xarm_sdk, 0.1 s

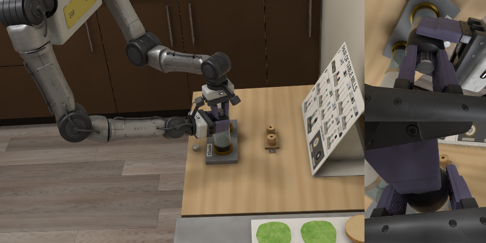R 504 35 982, 77 62 -18, 63 -78 0, 55. L 502 34 1020, 0 0 -100, -79 -61 0, 24. Base. Camera 998 -1519 2127, -31 76 -57, 95 30 -11
right.set_servo_cartesian([503.6, 34.7, 982.1, 179.9, -79.8, 39.0])
right.set_gripper_position(495)
left.set_servo_cartesian([502.5, 34.4, 1020.1, 180.0, 0.0, -52.3])
left.set_gripper_position(220)
base.move(0.0, 0.0, 0.0)

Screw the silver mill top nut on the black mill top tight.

right.set_servo_cartesian([503.3, 34.8, 982.0, 180.2, -79.8, 38.7])
right.set_gripper_position(407)
left.set_servo_cartesian([502.3, 34.1, 1020.1, 180.0, 0.0, -53.6])
left.set_gripper_position(0)
base.move(0.0, -0.1, 0.0)
